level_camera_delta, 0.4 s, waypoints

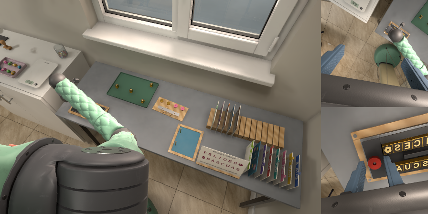R -566 983 639, 0 100 0, 93 0 -38, 35. L -717 368 683, 0 100 0, 100 0 -7, 110. Base. Camera 1783, -4 85 52, 100 4 0

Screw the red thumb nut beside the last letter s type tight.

R500491500500446500500 L501500500500500500500 B500500500
